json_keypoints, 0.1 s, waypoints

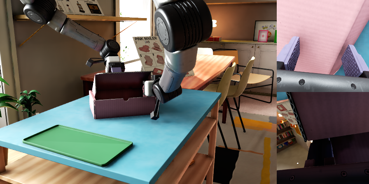R 311 -281 103, 87 45 -18, -45 89 2, 2. L 353 -128 105, -62 -34 -71, 62 33 -71, 80. Base. Camera -698 -441 341, 95 20 -25, 20 -98 0
{"right": {"points": [206.3, -335.5, 124.1, 316.3, -291.2, 102.7, 306.2, -271.4, 103.3]}, "left": {"points": [427.7, -87.7, 189.6, 384.1, -111.3, 69.4, 321.8, -144.6, 140.2]}, "base": [0.0, 0.0, 0.000]}

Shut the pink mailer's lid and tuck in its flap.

{"right": {"points": [205.8, -334.9, 124.7, 315.0, -289.3, 102.3, 305.9, -271.6, 102.9]}, "left": {"points": [422.3, -88.2, 181.5, 379.8, -111.3, 60.8, 317.0, -145.2, 130.8]}, "base": [0.4, -0.2, 0.001]}
